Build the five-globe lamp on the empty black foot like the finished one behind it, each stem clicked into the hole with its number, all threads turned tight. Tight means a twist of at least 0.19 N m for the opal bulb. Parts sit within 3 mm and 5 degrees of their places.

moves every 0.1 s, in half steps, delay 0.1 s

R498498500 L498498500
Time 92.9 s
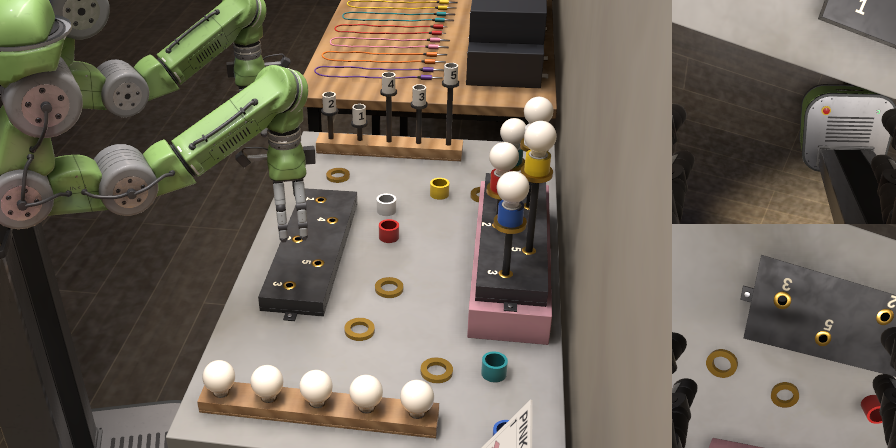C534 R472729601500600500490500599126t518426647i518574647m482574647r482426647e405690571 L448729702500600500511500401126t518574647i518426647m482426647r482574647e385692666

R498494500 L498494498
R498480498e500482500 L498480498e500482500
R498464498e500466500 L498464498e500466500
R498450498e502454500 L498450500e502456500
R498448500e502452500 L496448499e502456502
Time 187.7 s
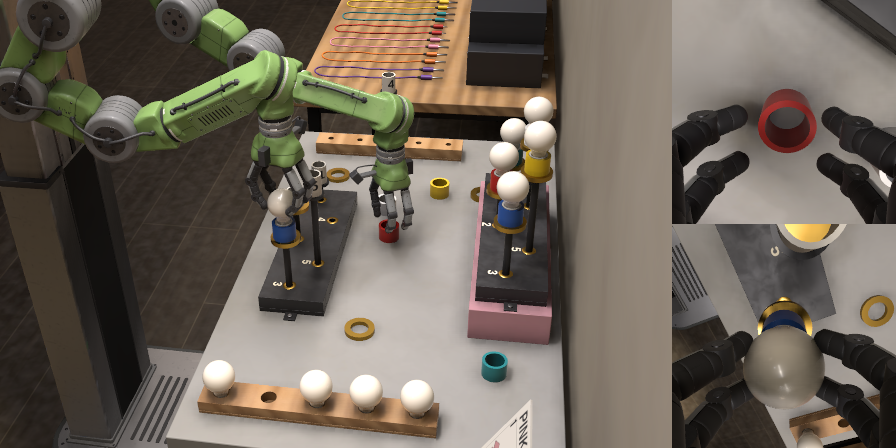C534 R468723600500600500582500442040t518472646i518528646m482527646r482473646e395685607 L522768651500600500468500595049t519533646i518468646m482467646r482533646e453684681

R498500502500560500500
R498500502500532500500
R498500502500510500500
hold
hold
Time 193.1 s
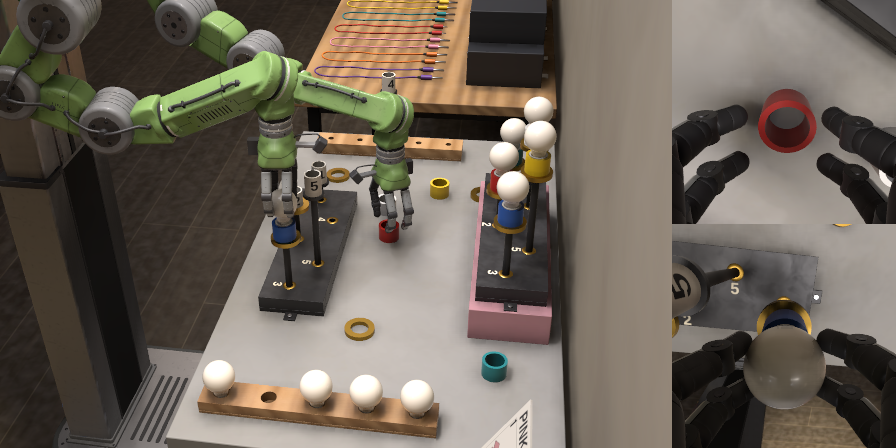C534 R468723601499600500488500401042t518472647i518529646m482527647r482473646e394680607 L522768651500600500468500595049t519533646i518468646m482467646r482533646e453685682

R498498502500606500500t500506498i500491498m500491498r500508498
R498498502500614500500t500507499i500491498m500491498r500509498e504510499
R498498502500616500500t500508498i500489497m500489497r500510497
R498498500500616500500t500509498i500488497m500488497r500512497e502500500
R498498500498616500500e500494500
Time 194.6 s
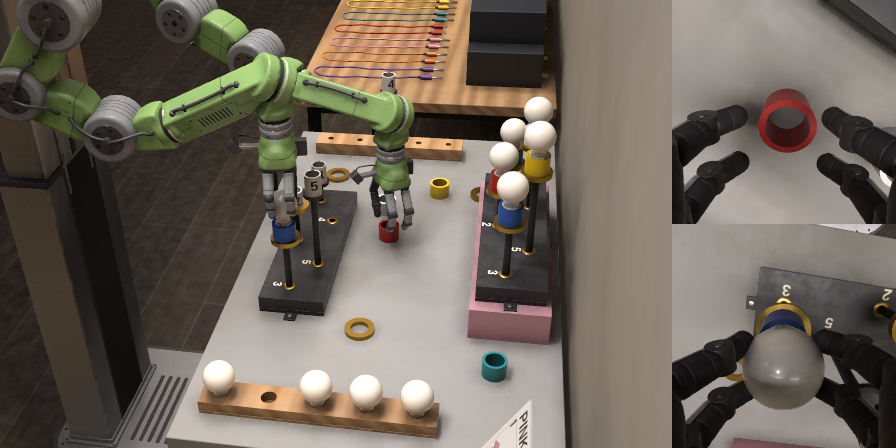C534 R469723601500600500512500599039t518473646i518528646m482526646r482474646e394684607 L522768651500600500468500595049t519533646i518468646m482467646r482533646e453684681

R496498501502616500500e502500498
R496498501502616500500e502500500
R495500503500616500500e502500500
R495500503500618500500e502500500
R495498503500618500500e502500500
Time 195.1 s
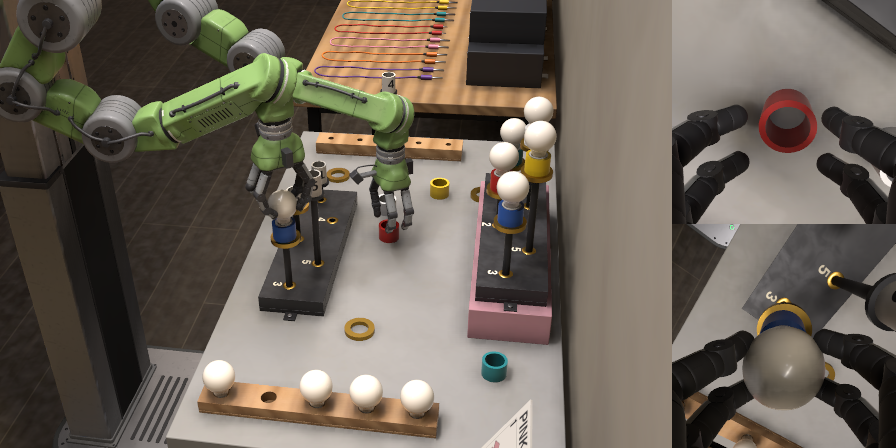C534 R468724600500600500594500535038t518473646i518528646m482526646r482474646e394684607 L522768651500600500468500595049t519533646i518468646m482467646r482533646e453684681

R495500503500616500500e502500500
R497500504500612500500
R497498504500606500500
R497498504500588500500
R498498502500564500500
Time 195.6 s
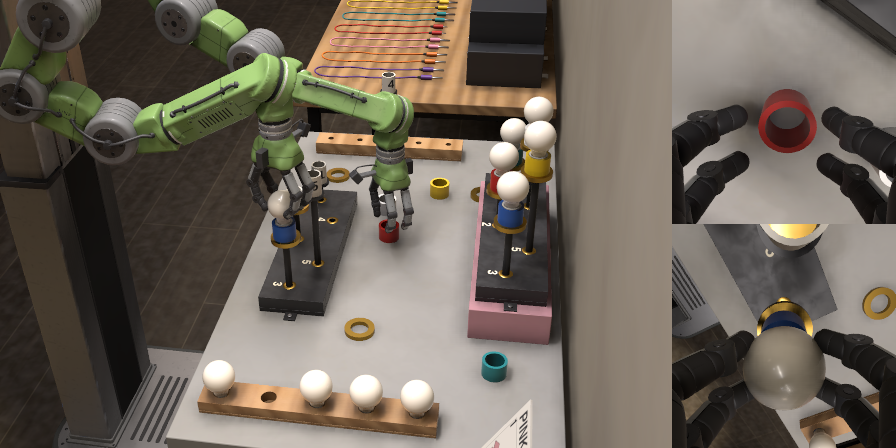C534 R468724600500600499576500435039t518474646i518528646m482526646r482474646e395686607 L522768651500600500468500595049t519533646i518468646m482467646r482533646e453684681

R498498502500534500500
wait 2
Rt500506498i500491498m500491498r500509498
Rt500502499i500497499m500497499r500503499
Rt500499500i500501500m500501500r500499500
Rt500499500i500501500m500501500r500499500
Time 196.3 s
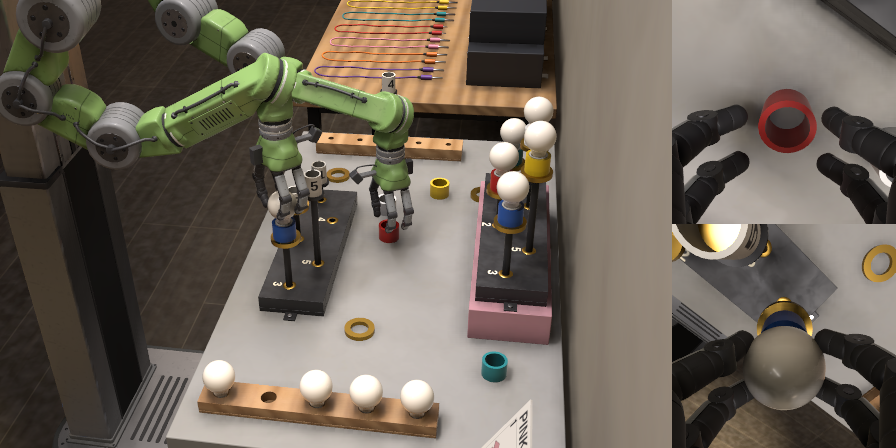C534 R468724600500600500554500416041t519472646i518529646m482527646r482473646e396688607 L522768651500600500468500595049t519533646i518468646m482467646r482533646e453684681

Rt500498500i500501500m500502500r500498500
R498498502500496500500t500498500i500502500m500502500r500498500
R498498502500476500500t500497500i500502500m500502500r500497500
R498500502500452500500t500498500i500502500m500502500e498488500
R498500502500428500500i500501500 Le504502499
R498498502500412498500i500499500r500499500
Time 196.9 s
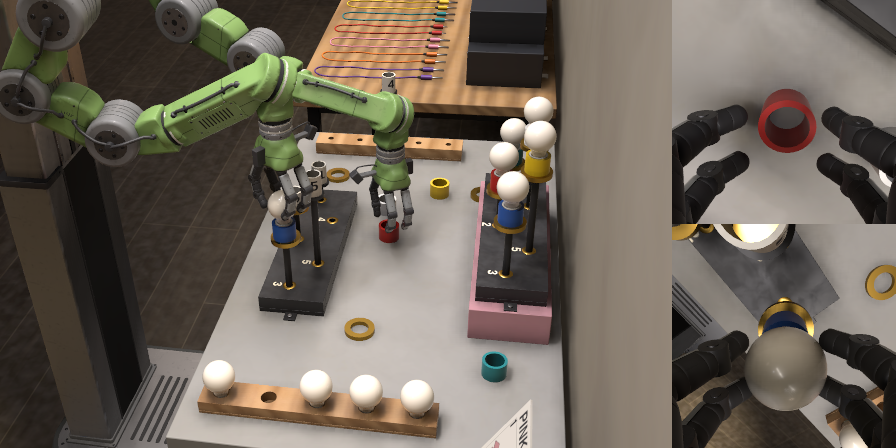C534 R468724601499600500573500432047t519469646i518532646m482530647r482470646e395686607 L522768651500600500468500595049t519533646i518468646m482467646r482533646e454684681

R496500501500408500500i500499500m500501500r500499500
R498498500500406500500e496476499 Le502500498
R498498500500406500500
R498498500500406500500e500494500
R498500502500408500500
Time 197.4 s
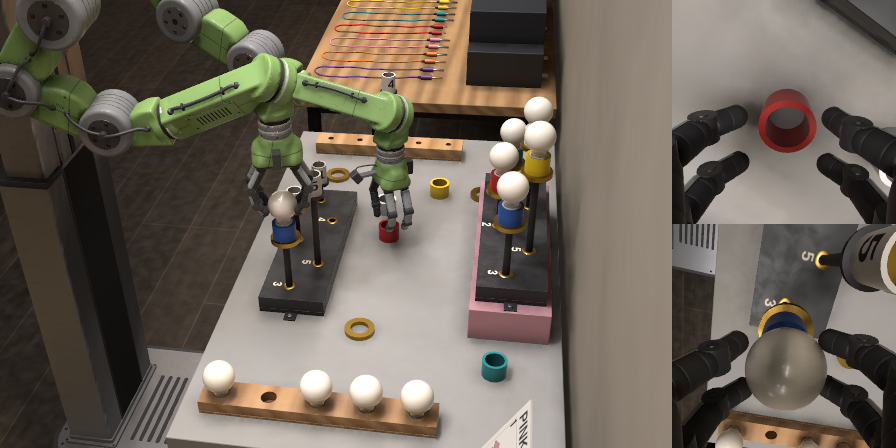C534 R468724601500600500599500513046t519469646i518531646m482531647r482469646e394681607 L522768651500600500468500595049t519533646i518468646m482467646r482533646e453685681

R498500502500414500500e502502500
R498498502500430500500 Le507492497
R500498500500448500500e504502499
R498498500500472500500
hold
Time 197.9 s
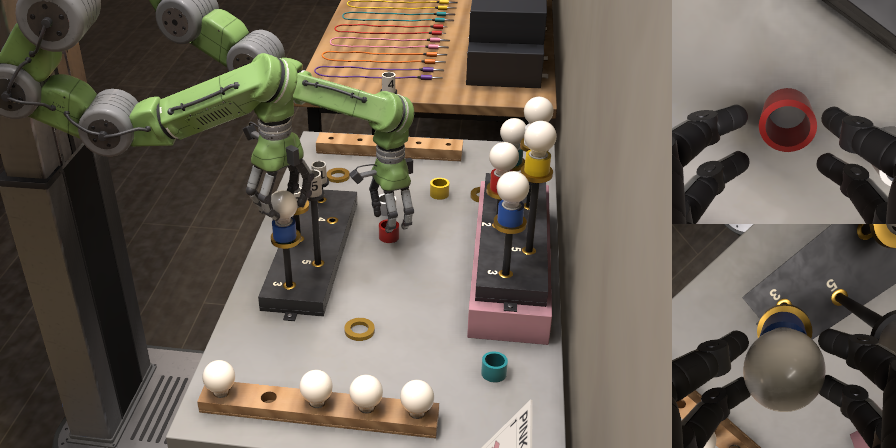C534 R468724600500600500571500570046t519469646i518531646m482531647r482469646e394681607 L522768651500600500468500595049t519533646i518468646m482467646r482533646e453685681

R498498502
hold
Rt500502500i500498500m500497500r500502500
Rt500504500i500496500m500495500r500504500 L493502503
Rt500504500i500496500r500504500 L489504502
Rt500504500i500496500m500500501r500504500 L491510503
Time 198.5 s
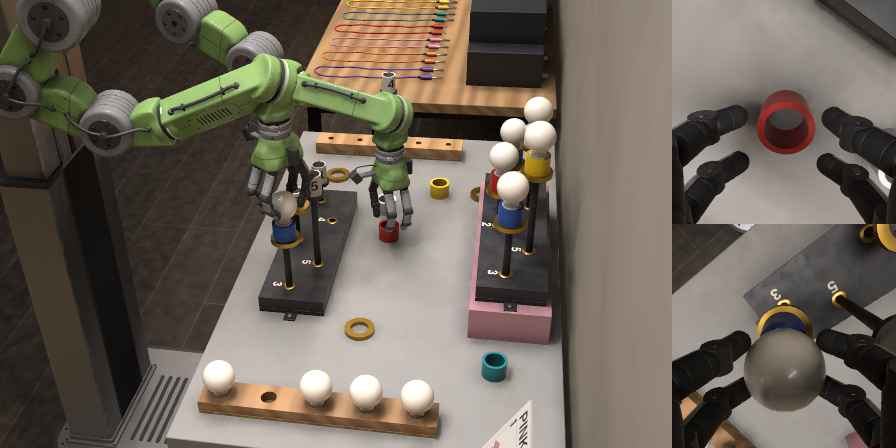C534 R468724601500600500571500571042t519472646i518529646m482529647r482471646e394682607 L521768652500600500468500595049t519533646i518468646m482467646r482533646e453686682

Rt499500500i500499500m500499500r500501500 L496516501
Rt500503499i500494499m500492498r500506499 L498520502
R498500502500504500500t500507498i500489497m500486496r500511497 L498520502
R498500502500528500500t500509497i500486496m500485495r500514496 L498514502
R498498502500558500500t500509498m500486496 L498508502
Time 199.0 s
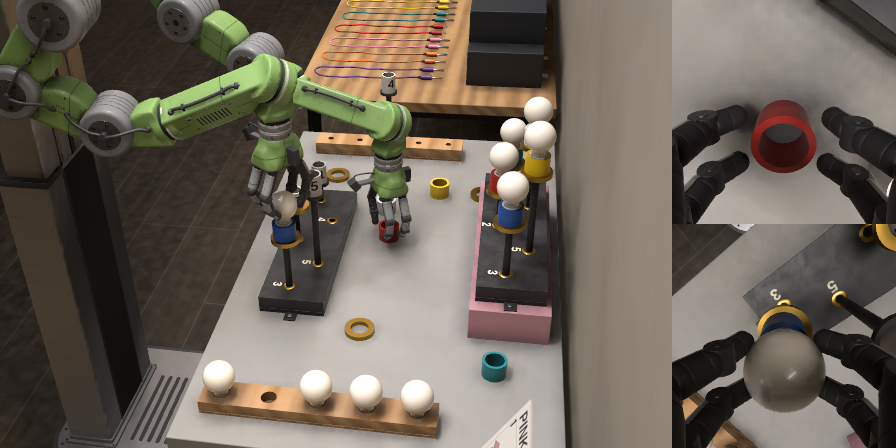C534 R468724601500600500573500568038t518473646i518527646m482528646r482472646e394682607 L521773652500600500468500595049t519533646i518468646m482467646r482533646e453686681

R498498500500586500500 L498504500
R498498500500602498500e506512499 L498500500
R498498500500604498500e502502500
R498498500500598500500
R498498500500578500500e504500501
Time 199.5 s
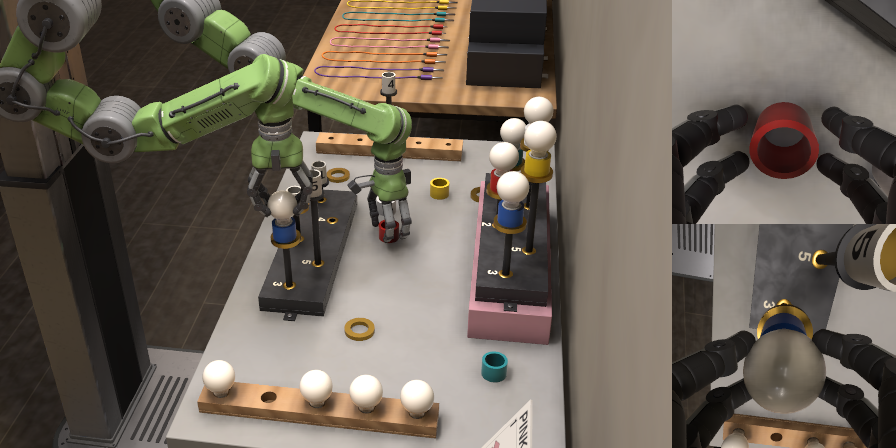C534 R468724601500600500600500491037t519474646i518527646m482528646r482473646e394685607 L521774652500600500468500595049t519533646i518468646m482467646r482533646e454686681

R496498499498556500500
R496496499500538500500
R496496499500526500500
R496496501
hold
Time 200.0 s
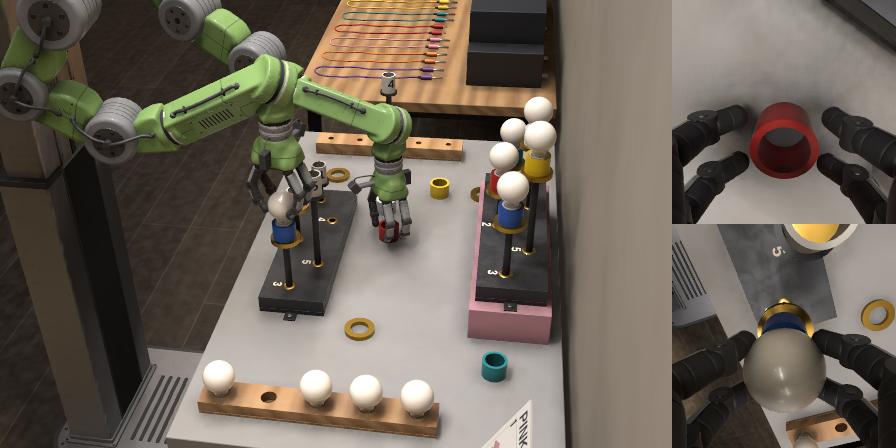C534 R468724601500600500588500452036t519474646i518526646m482527646r482475646e395685607 L521774652500600500468500595049t519533646i518468646m482467646r482533646e454686681

hold
R498496502500516500500
R498496502500530500500
R496496501500522500500
hold
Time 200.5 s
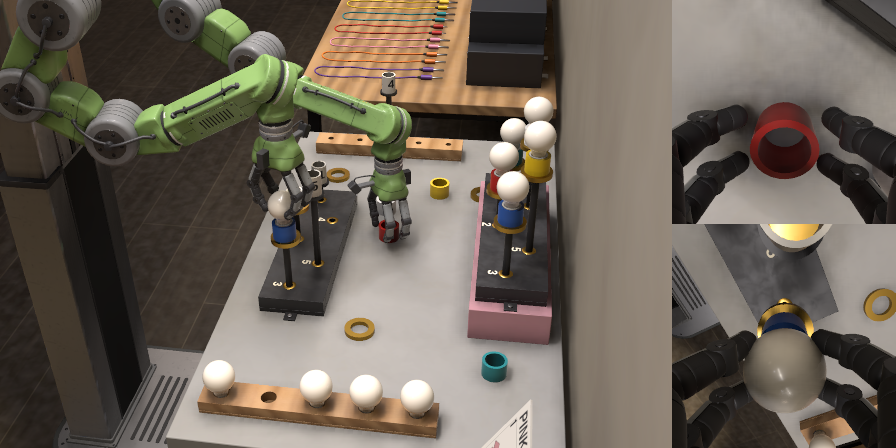C534 R468724601500600500581500442035t519475646i518525646m482526646r482475646e395686607 L521774652500600500468500595049t519533646i518468646m482467646r482533646e454686681

R498496502500504500500i500490498m500487497r500509498
hold
Rt500505498i500492498m500490497r500507498 Lt500498500i500502500m500502500r500498500
Rt500502499i500497499m500497499r500503499 Lt500492500i500508500m500508500r500492500
Rt500499500i500501500m500501500r500499500 Lt500489500i500511500m500512500r500488500
Rt500499500i500501500m500501500r500499500 Lt500489500i500511500m500511500r500488500
R496494501t500498500i500502500m500502500r500498500 Lt500499500i500501500m500501500r500499500
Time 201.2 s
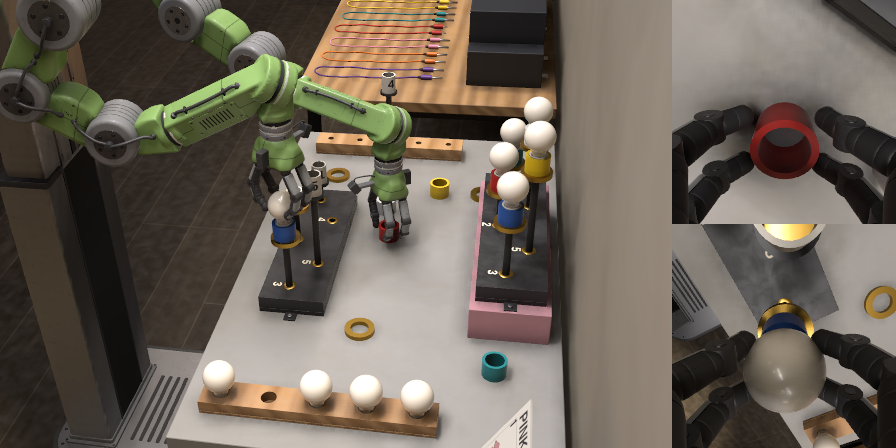C534 R468724601500600500581500441037t519474646i518526646m482527646r482474646e395686607 L521774652500600500468500595036t519526646i518474646m482473646r482526646e454686681

R496478499t500498500i500502500m500502500r500498500 Lt500497499i500505498m500505498r500495498
R498460500t500494500i500505500m500505500r500494500 Lt500493497i500511496m500511496r500489496
R500448500t500489500i500511500m500511500r500488500 Lt500489497i500516495m500516495r500484495
R507446497500496500500i500510500m500509500
R526450488500490500500 Lm500513496
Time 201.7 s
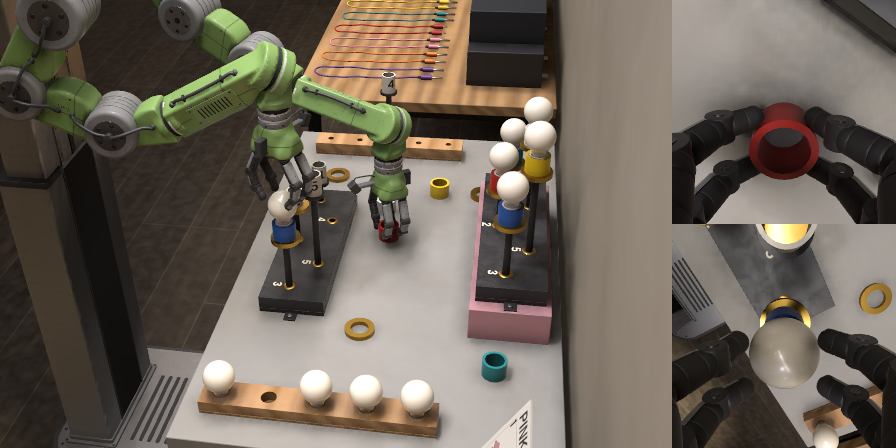C534 R468717600500600500580500440050t519467646i518533646m482533646r482468646e396681607 L521774652500600500468500595025t519520645i518479645m482480645r482521645e454686681

R550460478498484500500 Lm500512496
R572478468500478500500
R582500459500474498500
R581524453500470498500
R573546452498466498500 L498496502
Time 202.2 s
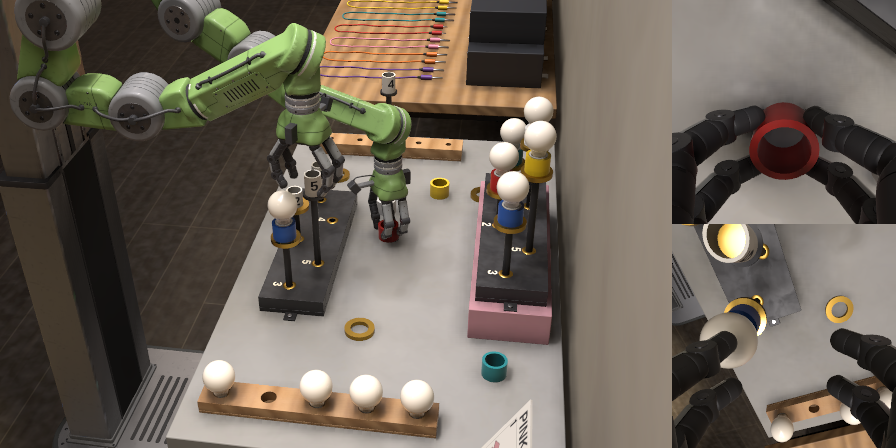C534 R483709594499600500589501454062t519461646i518539646m482539646r482461646e412673604 L521774652500600500468500595025t519520646i518479645m482480645r482520646e454686681

R557564451498464498500 L494482501
R542576454501462496500 L489468502
R529586458501462496500 L477456502
R521594463499462496500 L461446503
R515598472499462496500 L446436505
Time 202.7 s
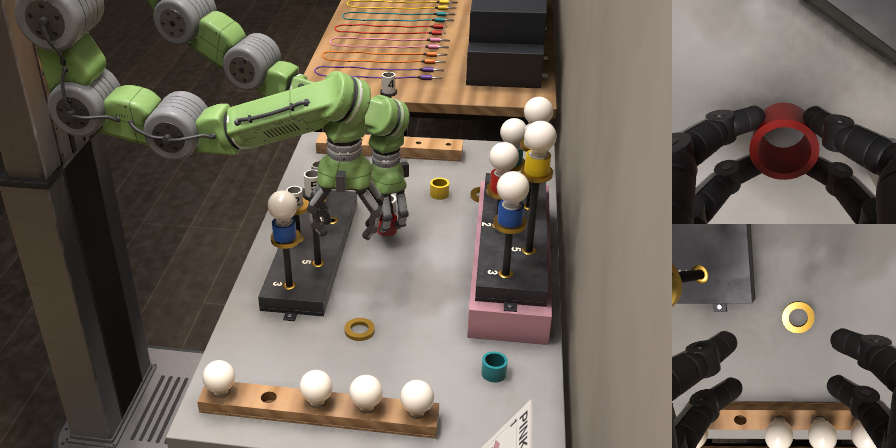C534 R499727581499600500599501486062t519461646i518539646m482539646r482461646e425680598 L519768652500600500468500595025t519520646i518479645m482480645r482520646e450687683

R510602479498462498500 L437426503
R504604487498466498500e505524495 L433420499e472502507
R501604492501468496500 L434418497
R501602494501472496500 L434418493500500502500
R498596498498476498500 L433420489
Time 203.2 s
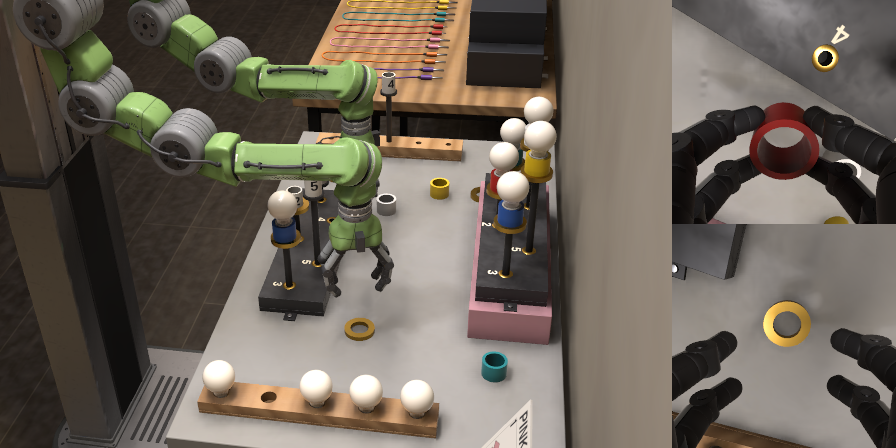C534 R502754575499600500598501519062t519461646i518539646m482539646r482461646e428687595 L503748652501600500468501595024t519520646i518479645m482480645r482520646e434690687

R498578502498484498500 L430424480
R498558502501492496500 L427432473
R498530502501496496500 L423450466
L419470464
L426490471
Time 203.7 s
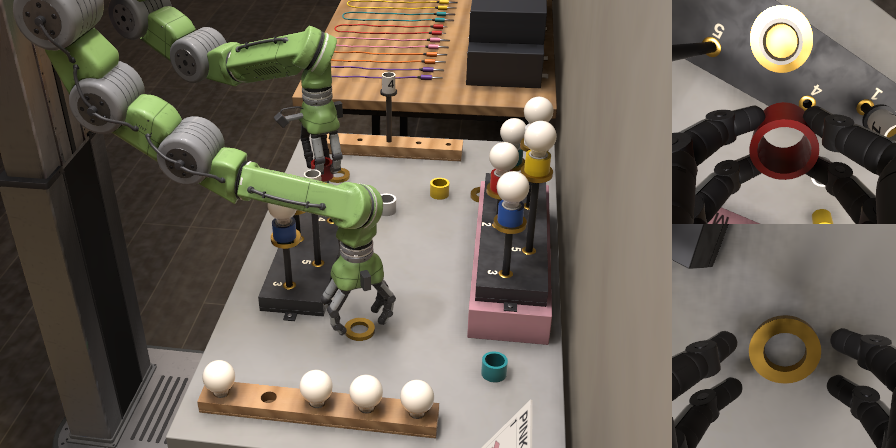C534 R502773574500600500595500532062t519461646i518539646m482539646r482461646e430690594 L484730646501600500468501595024t519520646i518479645m482480645r482520646e422685689

L441506480
L466516488
L485520495
L494514499
hold
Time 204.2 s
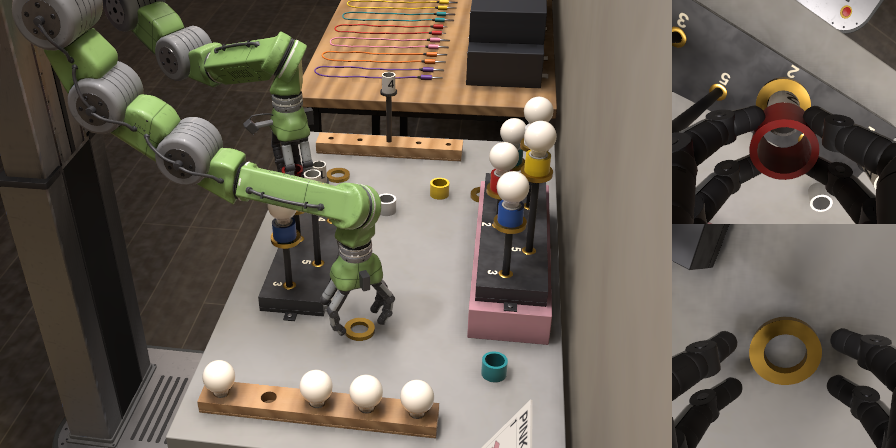C534 R502773574501600500595499532062t519461646i518539646m482539646r482461646e430690594 L471731641500600500468500595024t519520646i518479645m482480645r482520646e415685691

hold
hold
hold
R498506502 L497504504
R500514502 L497508504
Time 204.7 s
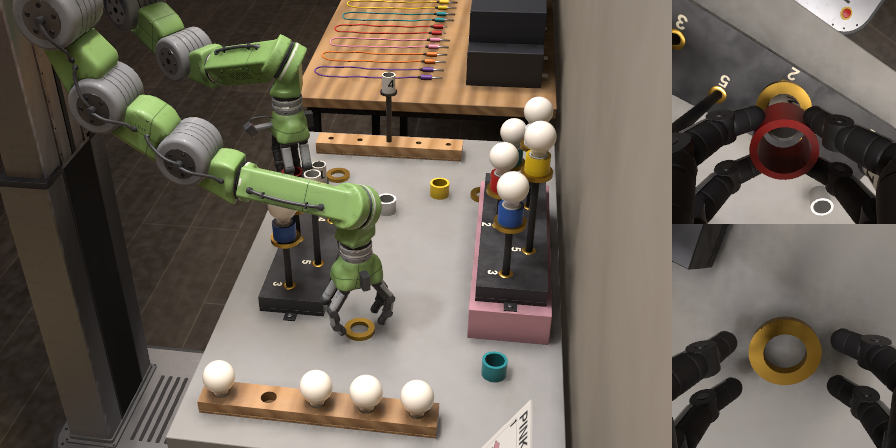C534 R502773574501600500595499532062t519461646i518539646m482539646r482461646e429690594 L471732640500600500468500595024t519520646i518479645m482480645r482520646e415685691

R500518500 L500512502
R500518500 L500512502
R498514502 L498512502
R498508502 L498512502
Rt500499501r500500501 L498518502
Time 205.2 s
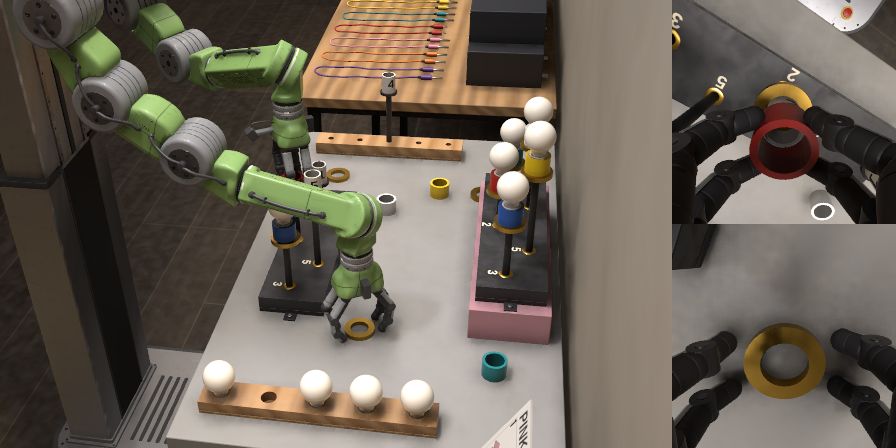C534 R502777574500600500595500532062t519461646i518539646m482539646r482460646e431690594 L471735641500600500468500595024t519520646i518479645m482480645r482520646e415687692

L498526502
L500528502
Rr500501501 L498524500
R496506501500500500500 L498518500
L498510502
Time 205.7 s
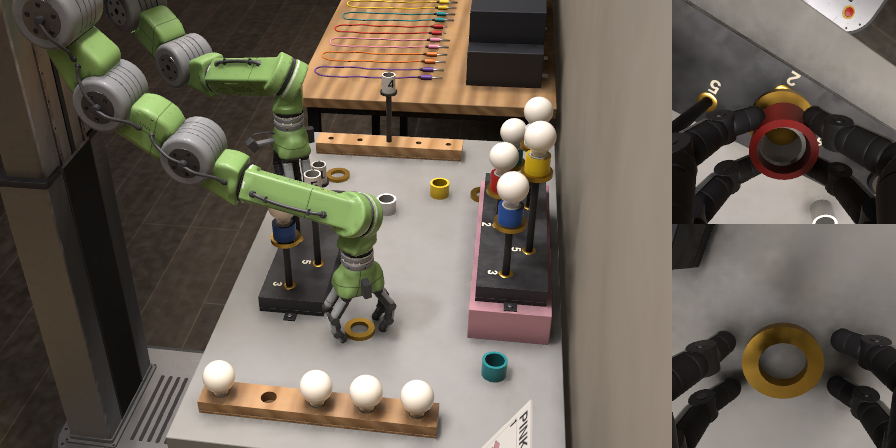C534 R503777574500600500595500532063t519460647i518539646m482539646r482460646e432690594 L471742641500600500468500595024t519520646i518479645m482480645r482520646e415689692

L498504502
Ri500500501
Rt500501499
hold
Rt500503499i500497500m500497500r500504500 Lt499494498i501510497m501509498r501490497
Rt500508500i500492500m500492500r500509500 Lt500498499i500503499m500503499r500497499
Rt500512500i500488500m500488500r500512500 Lt500501500i500499500m500499500r500501500
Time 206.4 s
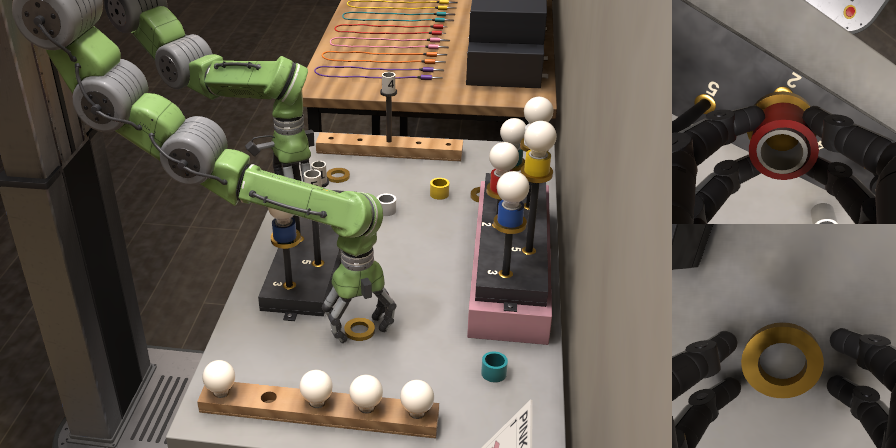C534 R503777574500600500595500532062t519462646i518539647m482539646r482460646e432690594 L471743641500600500468500595024t519520646i518479645m482480645r482520646e414690692

Rt500511500i500488500m500488500r500512500 Lt500501500i500499500r500501500
Rt500504500i500489500m500495500r500512500 L500496500t500502500i500499500m500499500r500502500
Ri500498500r500502500 L500480500t500503500i500498500m500498500r500502500
Rt500506499i500494499m500491498r500504499 L500462502t500507500i500494500m500494500r500506500
Rt500510497i500489497m500485496r500508498 L501456504t500513500i500487500m500487500r500513500
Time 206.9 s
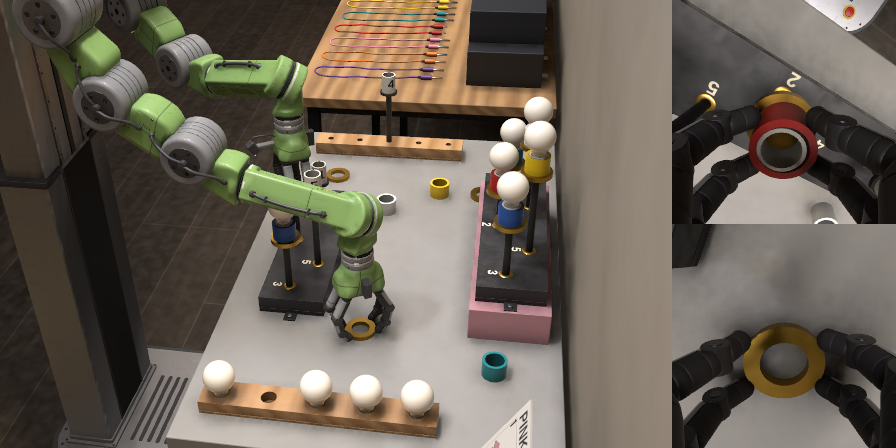C534 R503777574501600500595499532044t519470647i518530647m482530647r482470647e432690594 L471741641500600500468500595030t519522646i518476646m482477646r482523646e415689692

Rt500511497i500488497m500485496r500510498 L507460509t500513501i500488501m500487501r500513501
L519466530
L536470551
L549478569
L553488582i500499500
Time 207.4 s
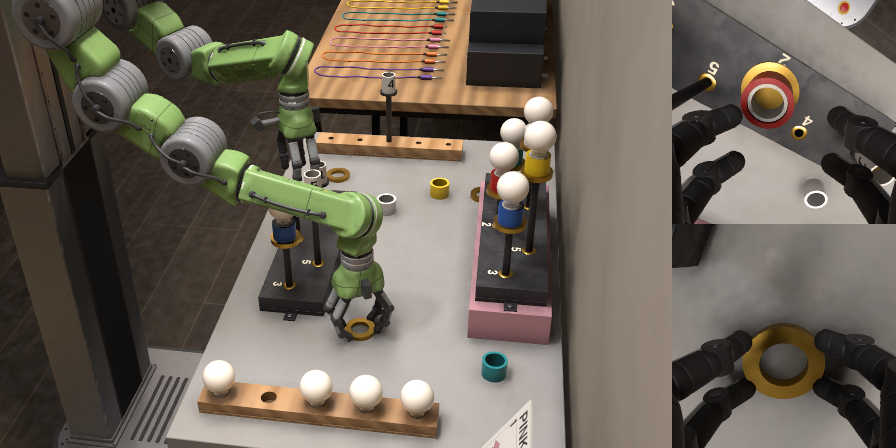C534 R503777574501600500595499532041t519472646i518528646m482529646r482471646e432690594 L476731647500600500468500595057t519537647i518464647m482463647r482536647e416685693

L552500590
R493500503 L547510591
R493480503 L541522590
R495454505 L537530592
R493424515500506500500 L527536594
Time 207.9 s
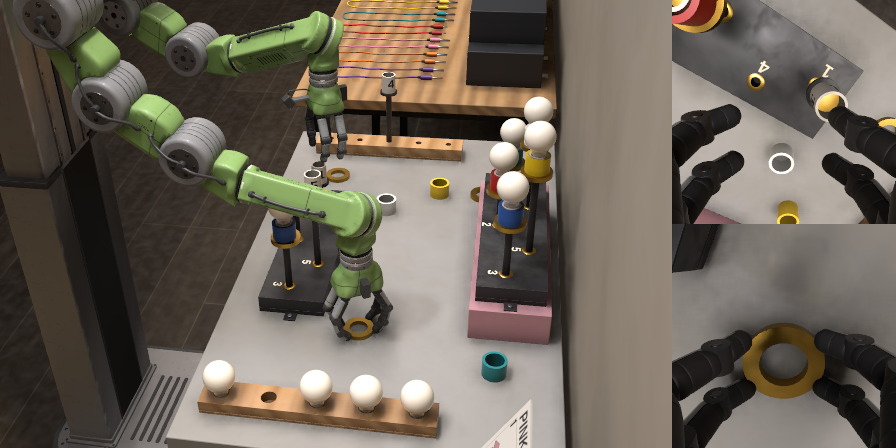C534 R502776574500600500595500532041t519471646i518528646m482528646r482471646e430691594 L490732670499600499468501595058t519537647i518463647m482463647r482537647e419686698

R488408524500512500500 L521540593
R485398530500518500500 L513546591e501536518
R484396532500522502500 L509552591e499534518
R486398532500524502500 L503558588e495528517
R488398534502524502500 L498560583e493526517
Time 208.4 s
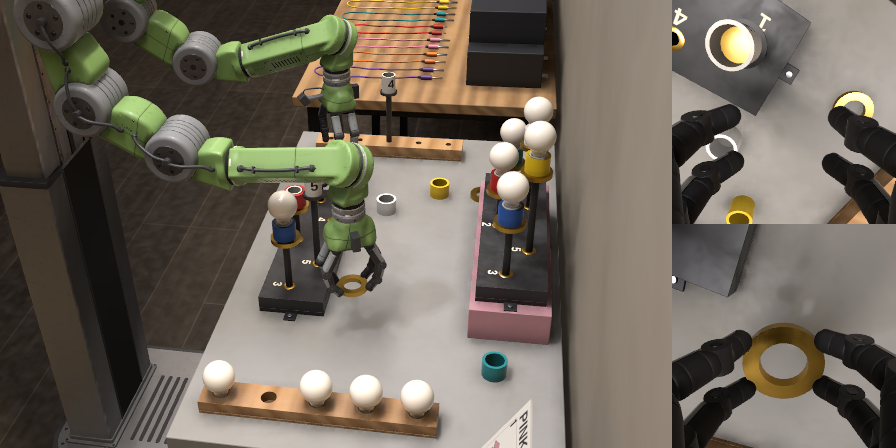C534 R499752580501600499598499520041t519471646i518528646m482528646r482471646e423690598 L495744695499600499468501595058t519537647i518463647m482463647r482537647e420693703

R486400536502524502500 L492566580
R483400538500522502500 L490570573
R480402543500516502500 L488574559
R477406551502510502500 L489572543
R473416560502506502500 L492562525
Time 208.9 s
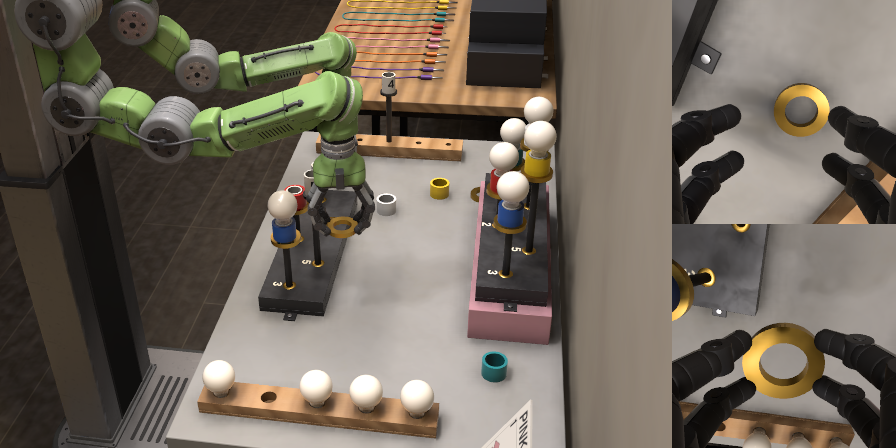C534 R496726590501600499600499501041t519471646i518528646m482528646r482471646e421682602 L494763716499600499468501595058t519537647i518463647m482463647r482537647e418700707

R468428570 L496544510
R462448579 L498524502
R458468582
R461492573e466484523 Le500502500
R468508557e475498516 L496498497
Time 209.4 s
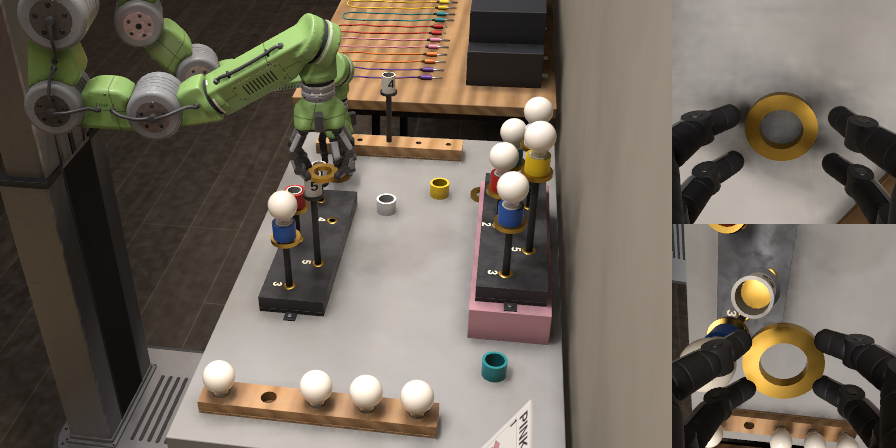C534 R487709610500600499600500498041t519471646i518528646m482528646r482471646e414674608 L493773719499600500468500595058t519537647i518463647m482463647r482537647e418702708

R480518535e484510509
R491520515
R497512504
hold
hold
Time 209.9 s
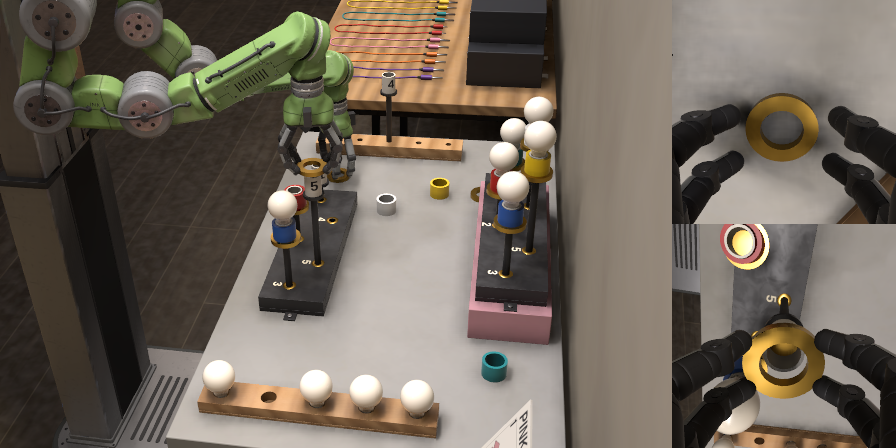C534 R483713618500600500600500498041t519471646i518528646m482528646r482471646e410675611 L493773719500600500468500595058t519537647i518463647m482463647r482537647e417703707

hold
R494500499 L498506500t499502500i500498500m500498500r500503500
R494504497 L498514498
R498510498 L500518498i500498500m500498500
R498514498 L498520498t500501500
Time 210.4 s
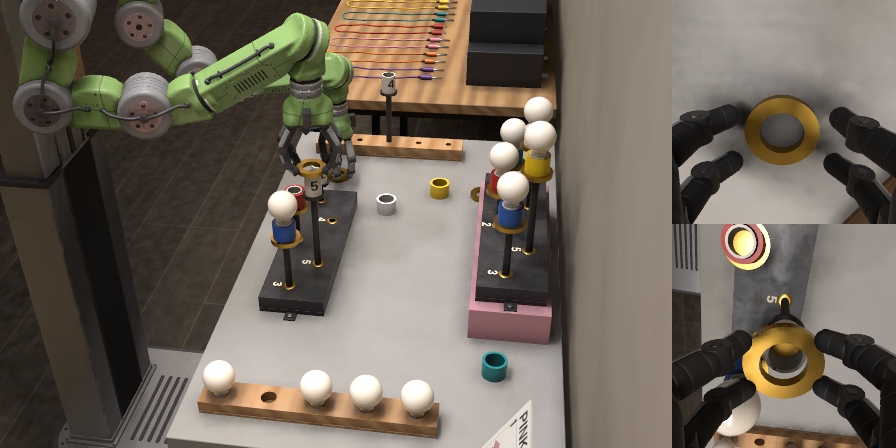C534 R482713618500600500600500498041t519471646i518528646m482528646r482471646e410676611 L493774719500600500468500595061t518538647i518462647m482462647r482538647e418703707

R498514500 L498516500
R498516500 L498508500
R498524500
R498532500t499511497i501490498m501486496r501508498e494516499 Lm500499500
R498534500e490512498 Li500499500
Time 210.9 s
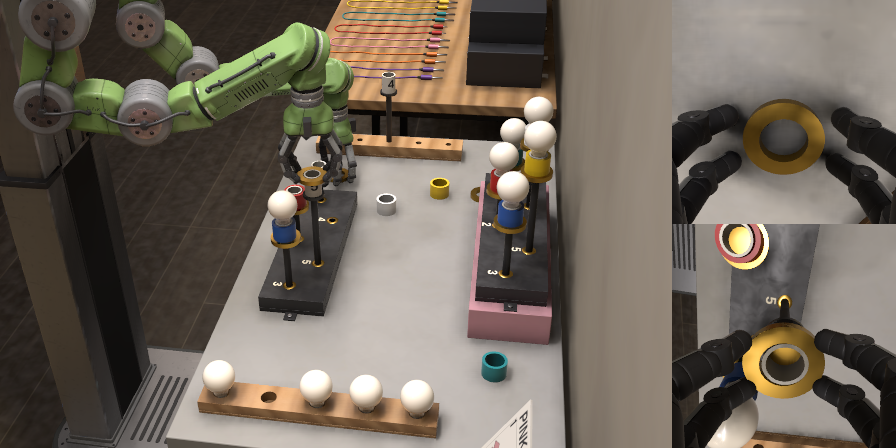C534 R482718618500600500600500498041t519472646i518528646m482528646r482471646e410680611 L494777719500600500468500595062t518539647i518461647m482461647r482539646e418704707

R498532500e490512498
R498522500t499510498i501490498m501486497r501507499e494512499
R498512500
R498506500
Ri501490498m501486496r501507498
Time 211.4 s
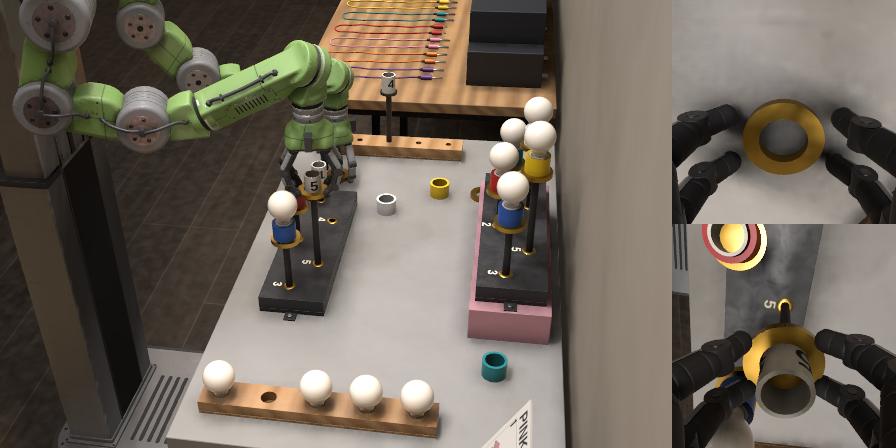C534 R482725618500600500600500498041t519472646i518529646m482529646r482471646e408682610 L494777719500600500468500595062t518539647i518461646m482461646r482539646e418704707

hold
Lm500498501
Rt500508498i501493499m501489498r501505499 Lt500497499i500502500m500502500r500498500
Rt500503500i500497500m500496500r500502500 Lt500491499i500508500m500508500r500492500
Rt500499500i500501500m500501500r500499500 Lt500488500i500512500m500512500r500488500
Rt500499500i500501500m500501500r500499500 Lt500488500i500512500m500512500
R498496500t500498500i500502500m500502500r500498500 Lt500496500i500510500m500510500r500488500
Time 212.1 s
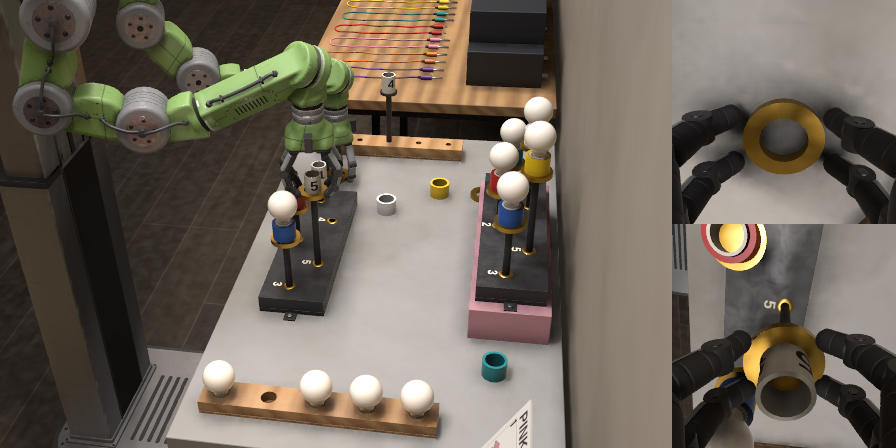C534 R482726618500600500600500498043t519471647i518530646m482530647r482471646e408683610 L494777719500600500468500595050t518531646i518466646m482466646r482536646e418704707

R500482500t500498500i500502500m500502500r500497500 Lt500501500i500499500m500499500r500495500
R500464500t500494500i500506500m500506500r500494500 Lt500499500i500501500m500501500r500500501
R498452502 Lt500494499i500506499m500506499r500495499
R498446500 Lt500490497i500513497m500513497r500490497
R499452494t500498500 Lt500488497i500517496m500517496r500485496
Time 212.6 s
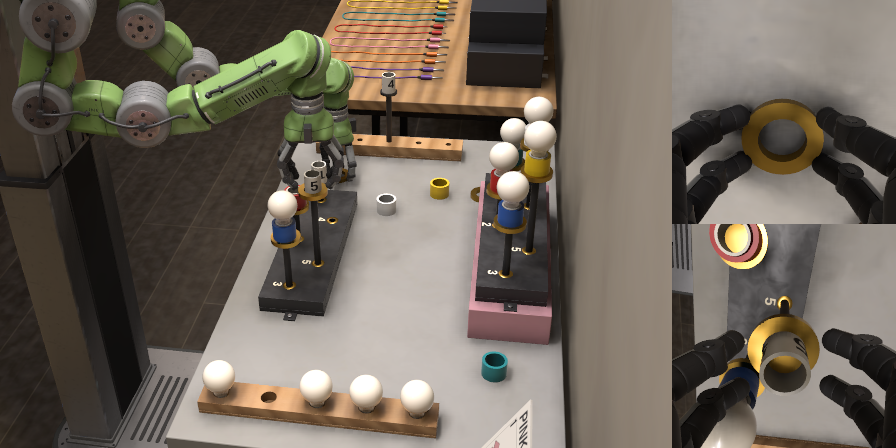C534 R482719618500600500600500498054t519465647i518535646m482535647r482465646e409679611 L494777719500600500468500595043t518528647i518469647m482469647r482529646e418704707

R502462486r500499501 Li500517496m500517496
R508470463 Lr500487497
R512476439 Li500516496
R516490418
R520506408 L496502501
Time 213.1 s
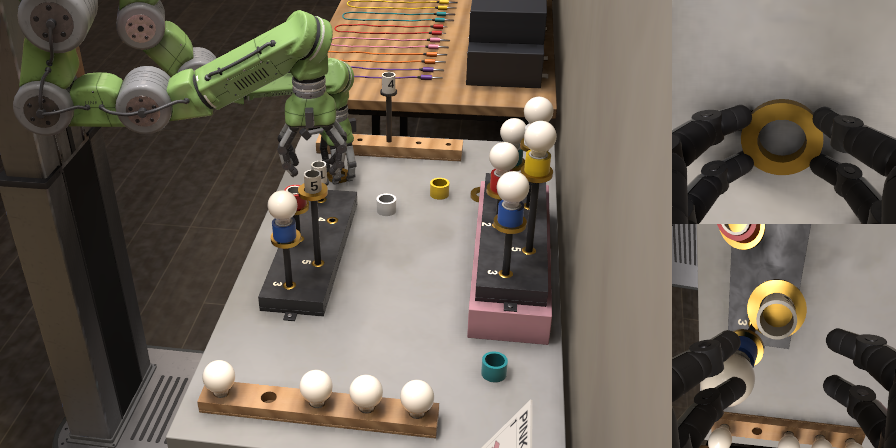C534 R484709610500600500600500498057t519463647i518536646m482536646r482463647e411671608 L494777719500600500468500595040t518526646i518470646m482470646r482527646e418704707

R520528408 L496484499
R519546412 L494458497
R518558420498500498500 L492430486
R517566426 L486416473
R514572429 L488410461
